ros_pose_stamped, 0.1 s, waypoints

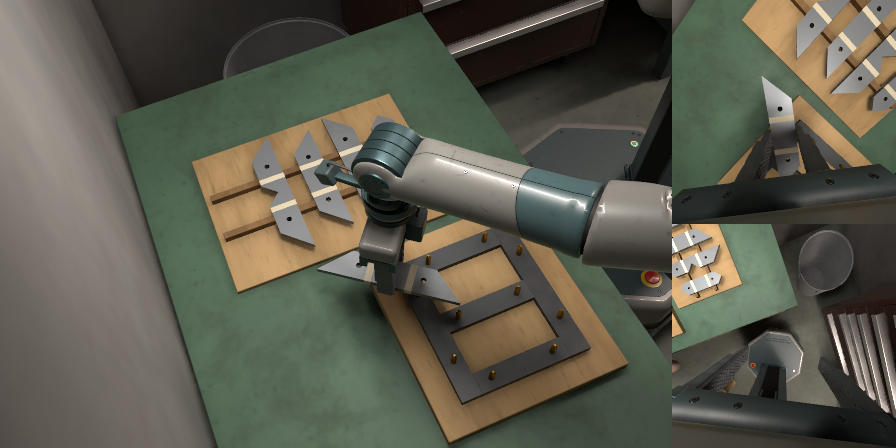R 361 -35 293, 0 0 -100, 0 -100 0, 128. L 494 567 89, 1 0 -100, -18 -98 0, 43. Base. Camera 448 1058 998, 12 -52 -84, -99 -12 -7
right_pose: {position: {x: 0.3606, y: -0.0345, z: 0.2933}, orientation: {x: 1.000, y: 0.000, z: -0.002, w: 0.001}}
right_gripper: {position: 0.1280}
left_pose: {position: {x: 0.4942, y: 0.5670, z: 0.0889}, orientation: {x: -0.996, y: 0.090, z: -0.004, w: 0.001}}
left_gripper: {position: 0.0427}
base: {forward: 0.0000, left: 0.0000, turn_left: 0.000}

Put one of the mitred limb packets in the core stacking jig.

right_pose: {position: {x: 0.3599, y: -0.0347, z: 0.2942}, orientation: {x: 1.000, y: 0.000, z: -0.001, w: 0.000}}
left_pose: {position: {x: 0.4184, y: 0.6059, z: 0.0883}, orientation: {x: -0.999, y: -0.034, z: 0.002, w: 0.002}}
left_gripper: {position: 0.0330}
base: {forward: 0.0001, left: -0.0003, turn_left: -0.001}
